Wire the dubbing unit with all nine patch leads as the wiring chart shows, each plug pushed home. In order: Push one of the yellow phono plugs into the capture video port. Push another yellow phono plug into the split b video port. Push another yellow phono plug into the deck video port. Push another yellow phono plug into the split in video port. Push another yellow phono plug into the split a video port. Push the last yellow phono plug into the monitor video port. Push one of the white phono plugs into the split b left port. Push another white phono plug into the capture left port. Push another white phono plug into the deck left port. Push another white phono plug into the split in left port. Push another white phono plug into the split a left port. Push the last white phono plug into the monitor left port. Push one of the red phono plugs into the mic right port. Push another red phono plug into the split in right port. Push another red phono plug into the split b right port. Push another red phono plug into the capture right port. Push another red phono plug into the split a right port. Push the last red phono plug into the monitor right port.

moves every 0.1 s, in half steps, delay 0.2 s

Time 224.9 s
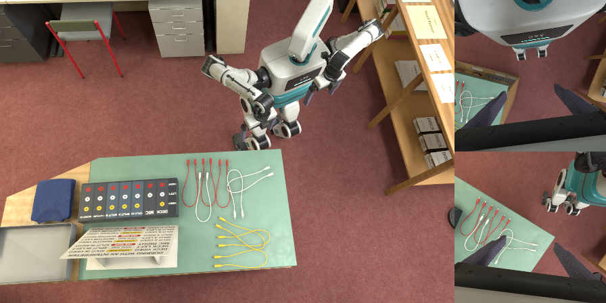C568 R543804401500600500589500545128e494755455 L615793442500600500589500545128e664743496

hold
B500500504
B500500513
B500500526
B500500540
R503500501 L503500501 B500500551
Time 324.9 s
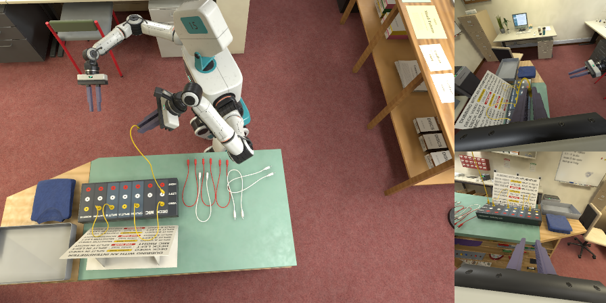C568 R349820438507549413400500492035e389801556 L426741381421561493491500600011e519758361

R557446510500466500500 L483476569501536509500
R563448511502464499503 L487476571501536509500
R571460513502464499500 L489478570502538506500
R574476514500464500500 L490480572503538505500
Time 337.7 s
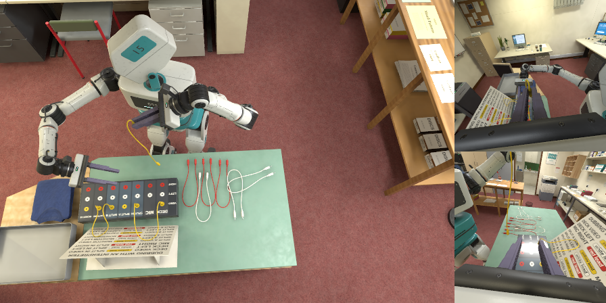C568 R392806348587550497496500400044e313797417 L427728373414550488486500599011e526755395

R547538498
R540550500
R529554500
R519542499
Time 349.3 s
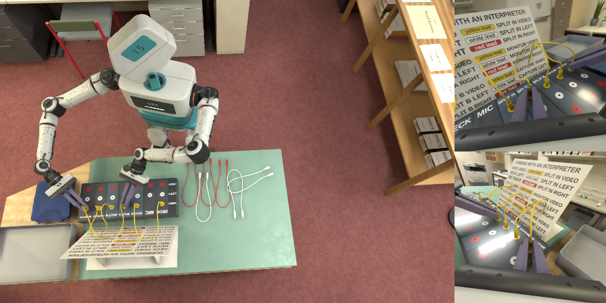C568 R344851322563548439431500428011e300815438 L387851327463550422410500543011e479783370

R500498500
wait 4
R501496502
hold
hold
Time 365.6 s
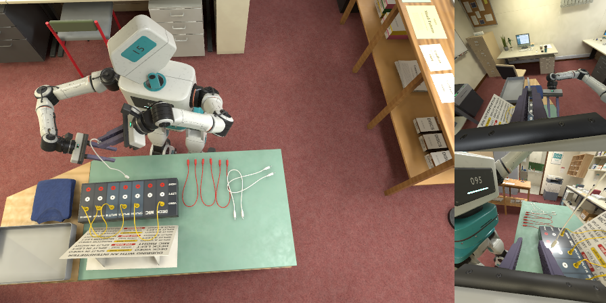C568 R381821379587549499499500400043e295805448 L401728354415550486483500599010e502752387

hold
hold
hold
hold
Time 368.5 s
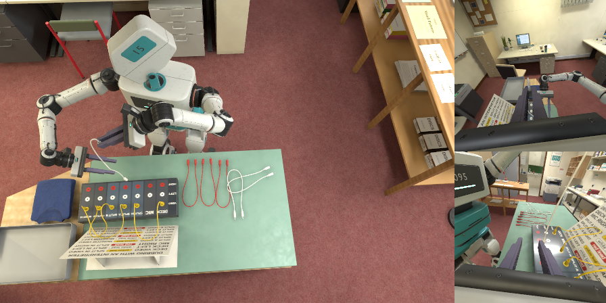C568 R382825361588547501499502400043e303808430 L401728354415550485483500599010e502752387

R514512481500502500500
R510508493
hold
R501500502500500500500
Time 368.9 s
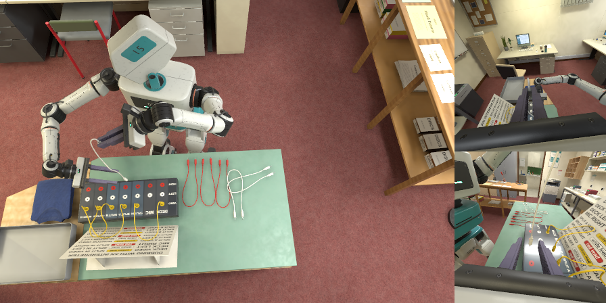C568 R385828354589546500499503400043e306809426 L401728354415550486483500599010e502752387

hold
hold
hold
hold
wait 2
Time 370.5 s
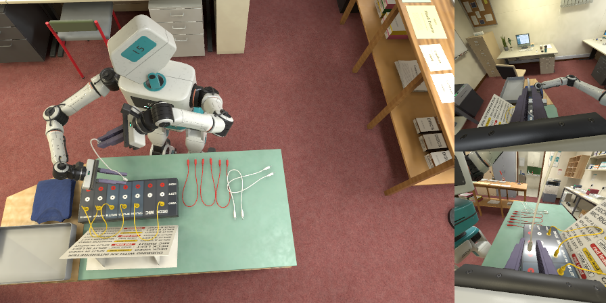C568 R393832354589546500499503400030e308811424 L401728354415550486483500599010e502752387

hold
hold
hold
hold
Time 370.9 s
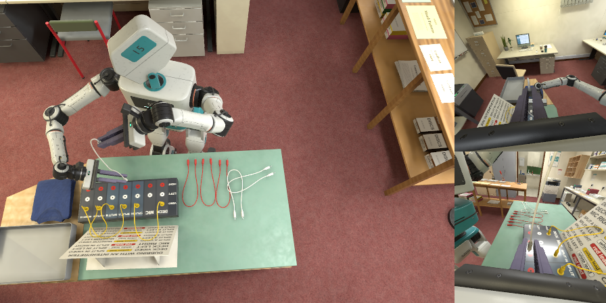C568 R393832354589546500499503400011e308811424 L401728354415550486483500599010e502752387

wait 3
R491494494500504500500 L496514493500496500500
R482490483500510500500 L490532485500490500500
R468482471498516501500 L481554472501484502500
R457476461498520501500 L476574461500478500500
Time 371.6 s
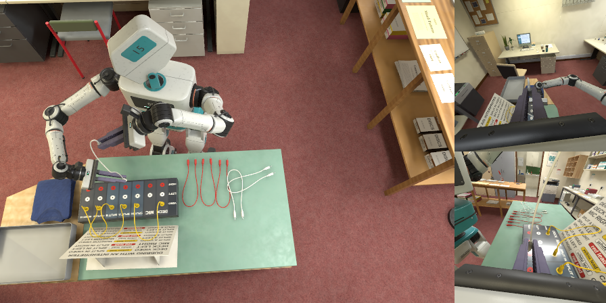C568 R391831352589546497495503400011e307810424 L400732353415550482480500598010e503753386

R449472455499524503500 L473586456500474500500
R446470454499526503500 L472590454500472500500
R450474457498526501500 L471594457500472500500
R452478457498524501500 L472594461500472500500
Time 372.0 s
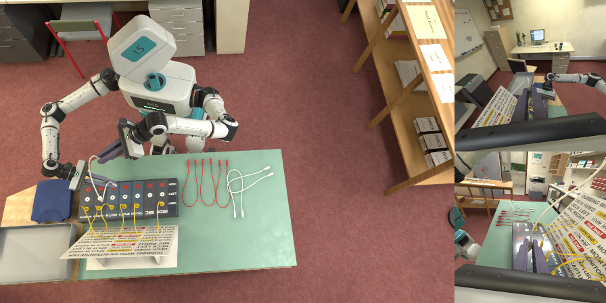C568 R380825343586548482478502402011e305807427 L394750343420550467461500592010e508758383

R458486463498522501500 L473596467500474500500
R466494470500522500500e491486516 L475598473500476500500e491498497
R468498473501522502500 L476600475500476500500
R468500473499522503500 L477598477500476500500
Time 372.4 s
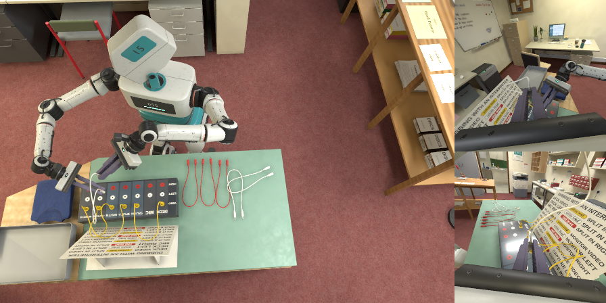C568 R371822334581548467461502408011e303805430 L388772336429550451443500582010e507759382

R468502473498520501500 L477600477500476500500
R468500473498520501500 L477600477500476500500
R469500475501522502500 L477600477500476500500
R469500475501522502500 L477598477500476500500e439524480
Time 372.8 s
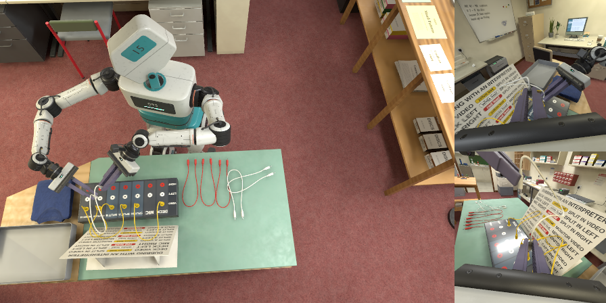C568 R363822328573549452445501416011e302803433 L382797330440550438428500569010e499761379

R470502477498520501500 L477598479500478500500e436528483
R473506484498518501500 L477596487500478500500e435536481
R482522505501516502500 L477590505500482500500e437538484
R492538527501510502500 L477584527498488501500e445538489
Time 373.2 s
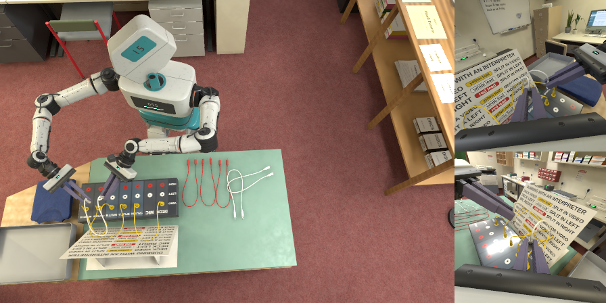C568 R356823324565549442433500426011e300802435 L376819326452551429417500556010e484768374

R503556544500504500500 L477580544e450536493
R508570552 L478576550
R508568541 L487570538502500499500
R505558523 L494560523
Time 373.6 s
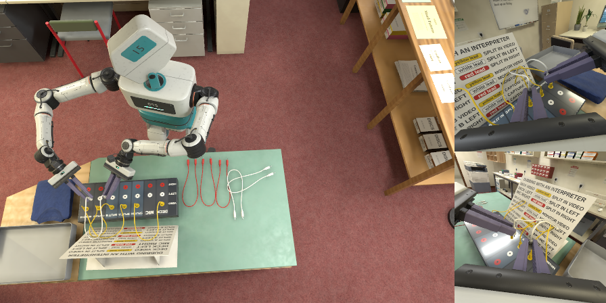C568 R357834332562550440430500428011e296806446 L372835334454549426415500553010e473776372

R504540509 L498540508
R501522502 L499522503
R500510500 L500510500
hold
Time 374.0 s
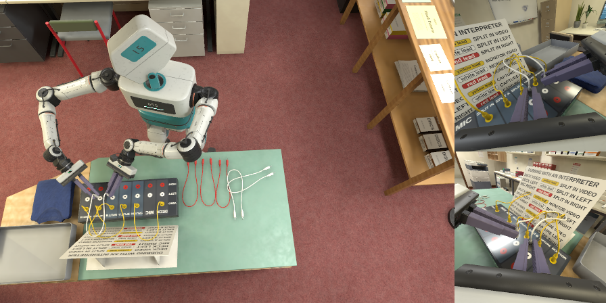C568 R358843335563550440431500428011e295809448 L371844337454550427415500553010e470782371

hold
hold
hold
R500504500499500498500 L500504500
R500508500 L502508499e498498501
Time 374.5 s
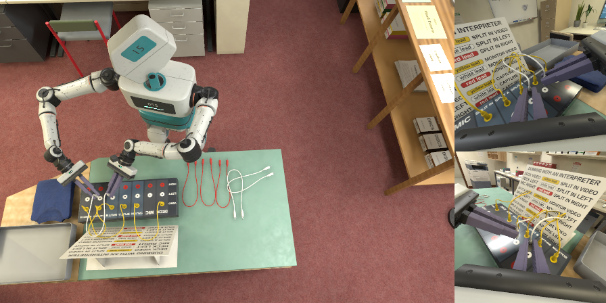C568 R358844335563550440431500428011e295809448 L371845337454550427415500553010e470783371

R497514499 L502514499
R499516498499500498500 L501516502
R502516499 L500518500
R501516502 L500518500
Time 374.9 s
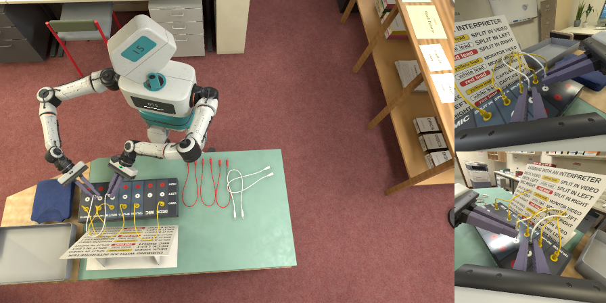C568 R357847335563549440431500428011e296810448 L371847337454550427415500553010e470784371

R501520502 L500520500
R500526500 L500524500
R500532500 L500532500
R500534500 L500534500
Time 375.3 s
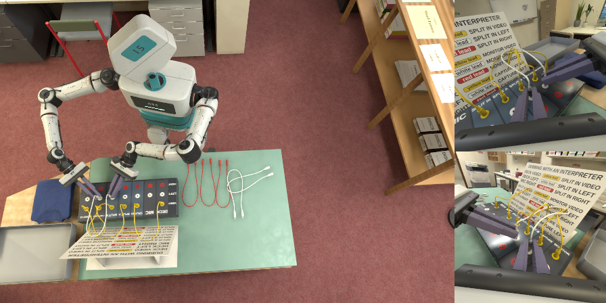C568 R357850335563547439431500428011e296812449 L371851337454549426415500553010e469786371

R502538499 L500536500
R502538499504500502500 L500534500
R500526500 L500524500
R500518500 L500516500e497494502
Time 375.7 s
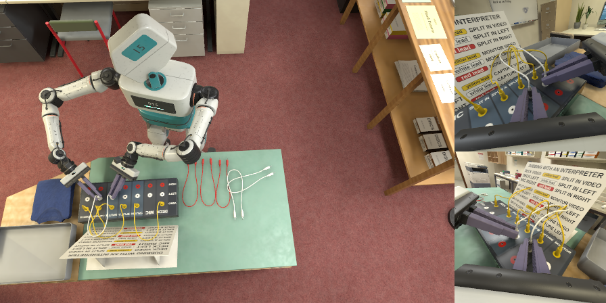C568 R357851335563546438430499428011e296813449 L371852337453547425415500553010e468789370

R500510500 L500508500e499486503
R500502500 L500500500
R500500500
L500498500
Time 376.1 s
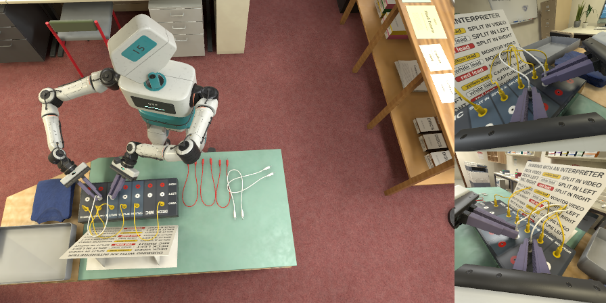C568 R357851335563548439431500428011e296812449 L371852337454550426415500553010e468787371

R500500500
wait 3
R500500500500500500515 L500498500500500500515
hold
hold
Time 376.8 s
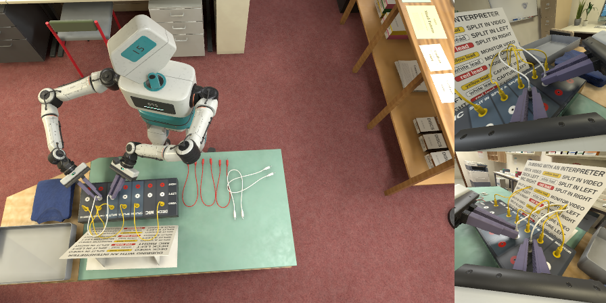C568 R357851335563548439431500428011e296812449 L371852337454550427415500553010e469786371

hold
R497498502 L503500505
R489492509 L508494512
R482480519 L514480522
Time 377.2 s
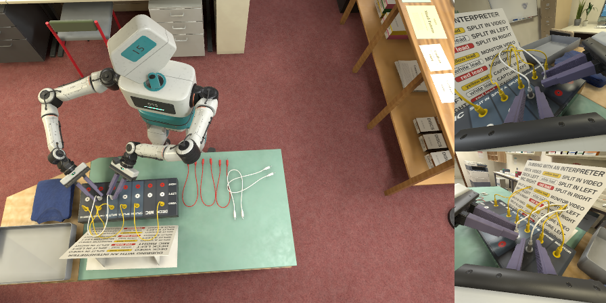C568 R357851335563548439431500428026e296812449 L371852337454550427415500553025e469786371

R474466527 L521466532
R470450527 L520448534
R475432524 L516430528e519448511
R481420518 L514420522e520442516
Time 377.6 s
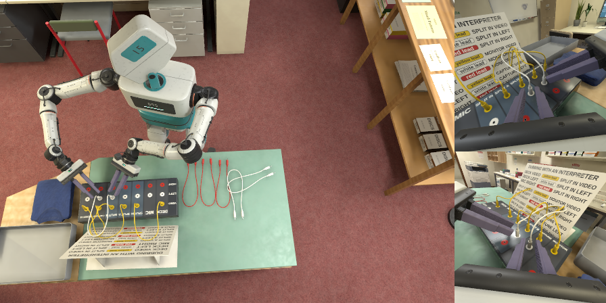C568 R353845340563548439430500428026e294809455 L375846343454550427415500553025e472781371

R486416514 L511416517e523448516
R491430511 L508428512e519458514
R494452506 L504450507
R496472501 L501472502
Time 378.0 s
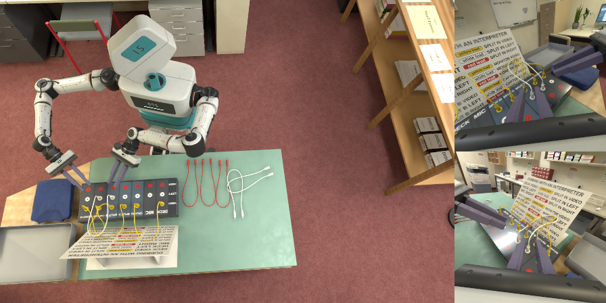C568 R349826344563548439430500428026e293804458 L378826348454550427415500553025e477770374

L500490500
hold
hold
hold
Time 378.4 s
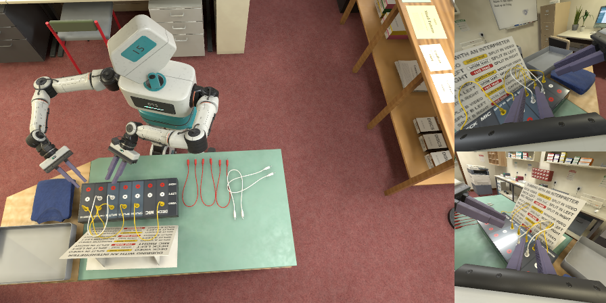C568 R348823344563548439431500428026e293803458 L378823348454550427415500553025e478768375

B496500500
B485500500
B470500500
B456500501
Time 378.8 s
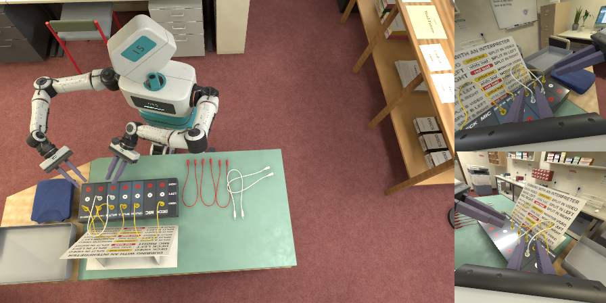C568 R349823348563548439431500428026e293804461 L379823352454551427415500553025e478768378

B448500501
B445500501
B448500500
R500500500 B456500500
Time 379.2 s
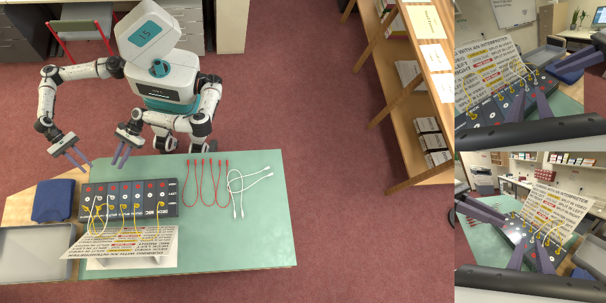C568 R354823371563548439431500428026e298804482 L384823375454550427415500553025e483768399

B468500501
B483500501
B496500504
B502500514
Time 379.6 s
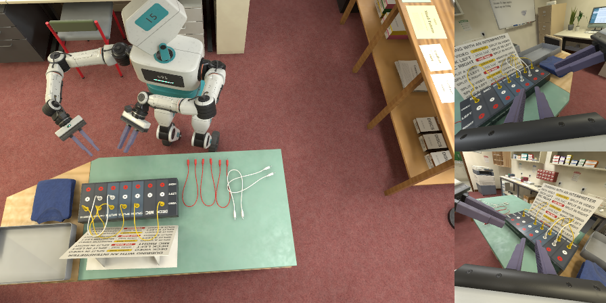C568 R357822383563548439431500428026e301804497 L387822387455550426415500553025e486768414

B502500524
B500500522
hold
hold
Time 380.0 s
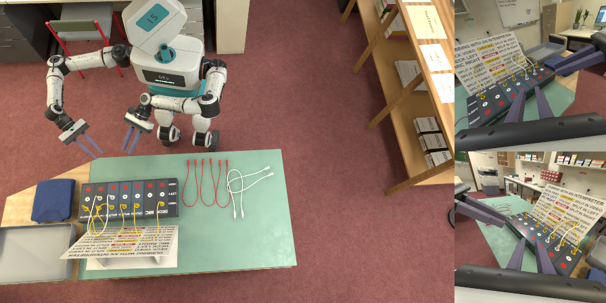C568 R365823377567548443435500424026e302804488 L395823383459550424412500547025e492768416

hold
L500500500
hold
hold
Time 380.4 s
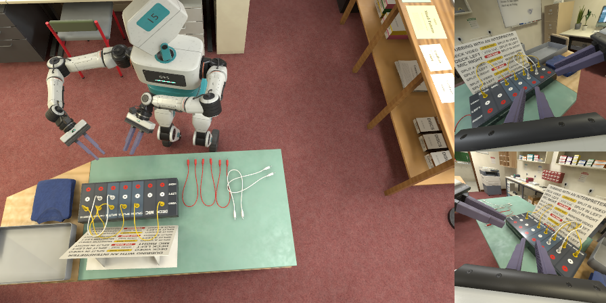C568 R364823378567548443435500424026e302804488 L394823384459550424412500548025e492768416

L507502496503504498500
L514504493507510496500
L528508488512516492500
L539512486517522489500
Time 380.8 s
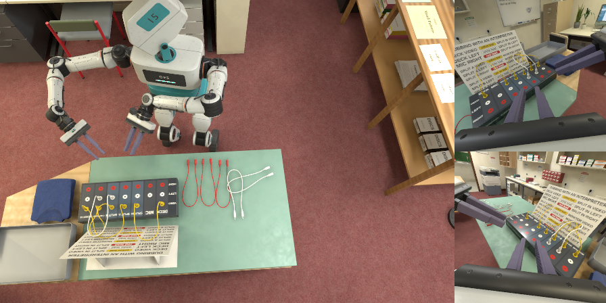C568 R364823378567548443435500424026e302804488 L395823383457553427414500551025e495768416

L544512483520526487500
L546512482519528485500
L547510481518528483500
L548510482518528483500
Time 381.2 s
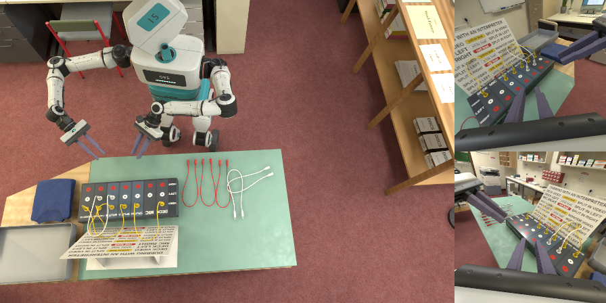C568 R364823378567548443435500424026e302804488 L406826379450568446427500568025e512769417

L548510482517530482500
L550512481516530480500
L550512481514528478500
L551512483513528480500
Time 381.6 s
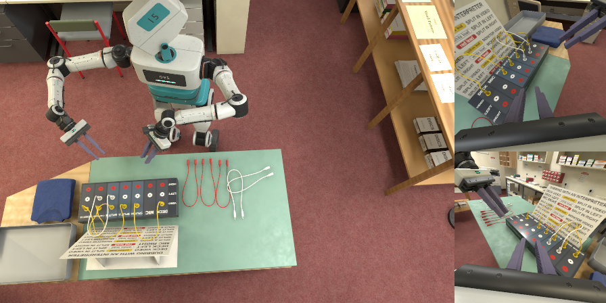C568 R364823378567548443435500424026e302804488 L417828374451581467443500582025e522773418

L551512483512528478500
L554510481511530476500
L553510482509530477500
L552510480506528477503
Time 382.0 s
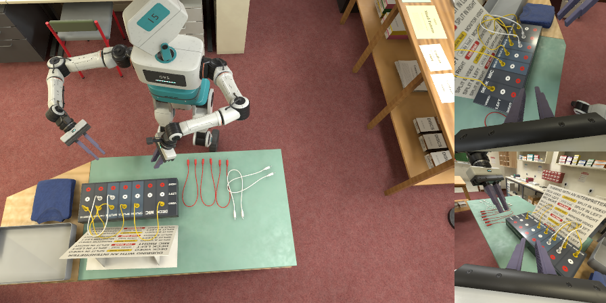C568 R364823378567548443435500424026e302804488 L428830371459589482460500592025e522777417

L553510479506528477500
L555510478505528475500e471496493
L557510477504528473500e468490495
L557508477502528474500
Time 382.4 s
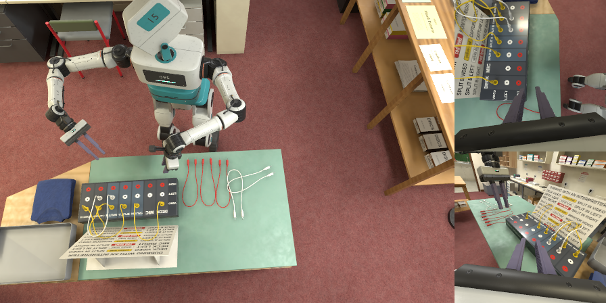C568 R364823378567548443435500424026e302804488 L440833366472596495482500598028e517777415

L556506475501528476500
L556508475500528474500
L556508475498528475500
L557510474497528478500
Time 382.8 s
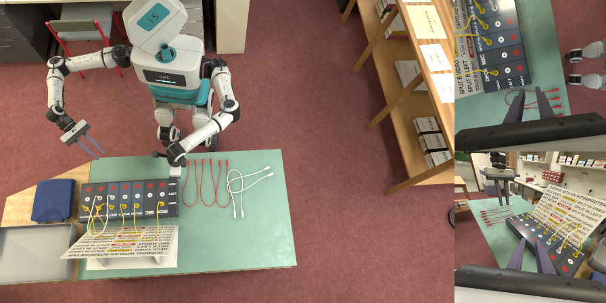C568 R364823378567548443435500424026e302803488 L452834361491600500504500600028e510776414

L561510469497530481500
L563510468495532482500
L563512468494534484500
L562512466496534486500
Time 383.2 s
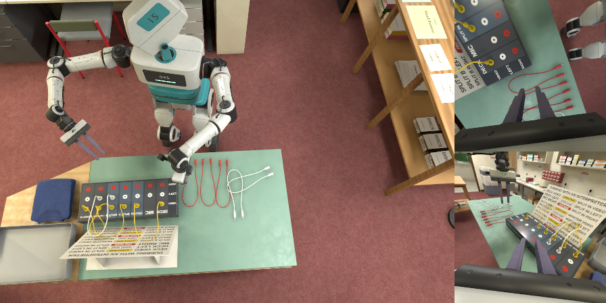C568 R364823378567548443435500424026e302803488 L465836354506600498527500596028e509777414

L563512465494534487500
L562512464492534488500
L561512465492534488500
L561512465492534488500
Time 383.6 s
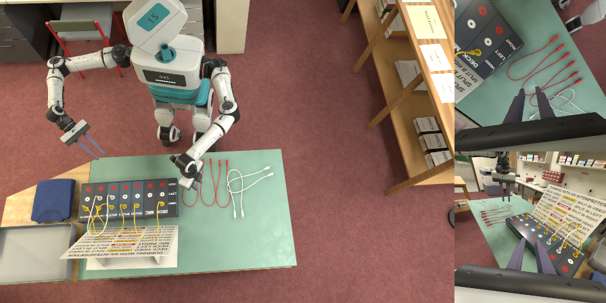C568 R364823378567548443435500424026e302803488 L480839346514599491552500586028e513779414

L562512466491534489500
L561512465491536489500
L559510463489534491500
L559510463489534491500
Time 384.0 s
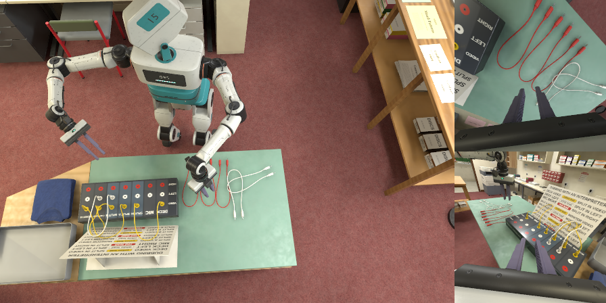C568 R364823378567548443435500424026e302803488 L493842339518596480573500568028e521780415

L559512463487534492500
L558512464487534492500e544506519
L558510464488534493500
L556508465487534494500
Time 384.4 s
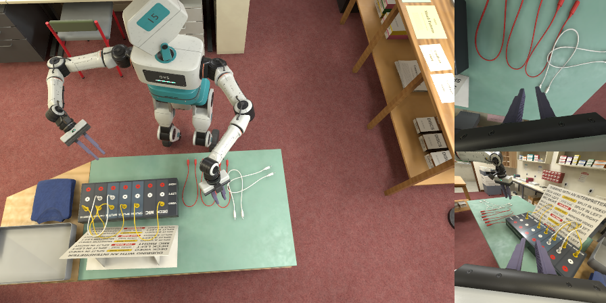C568 R364823378567548443435500424026e302804488 L506845330518593467588500547028e530782419

L554514466486534497500
L548516468488532496500
L537518476491528497500
L521524484492524498500
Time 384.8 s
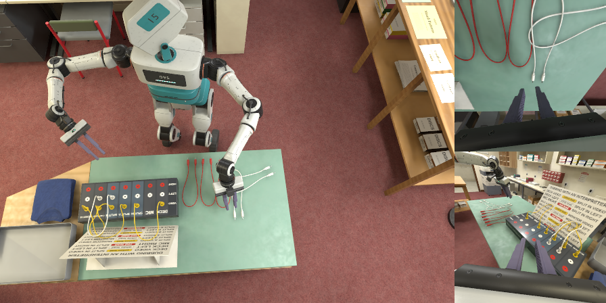C568 R364823378567548443435500424026e302804488 L519848322509588454598500520028e539786423

L509522492496518501500
L501516497498510501500
L500506500
hold
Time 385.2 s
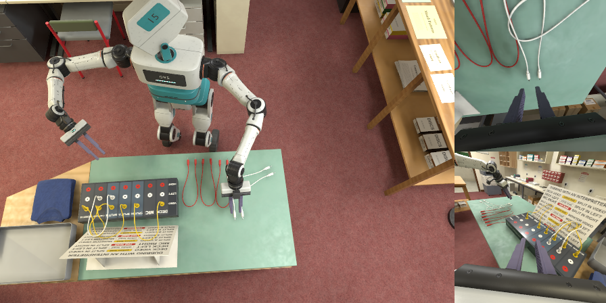C568 R364823378567548443435500424026e302804488 L521852320504587450600500508028e543790425

L500500500500500500500
hold
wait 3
L497516499
L497532499
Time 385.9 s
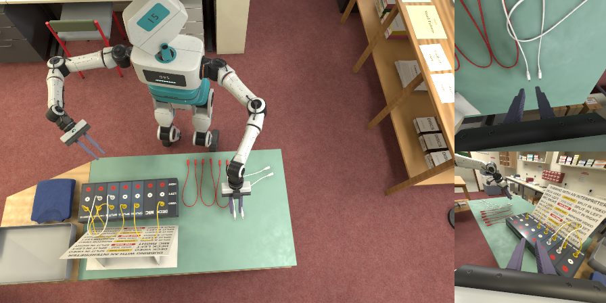C568 R364823378567548443435500424026e302804488 L521852320504587450600500508028e543790425

L499552498
L498562497
L499560498
L497546499
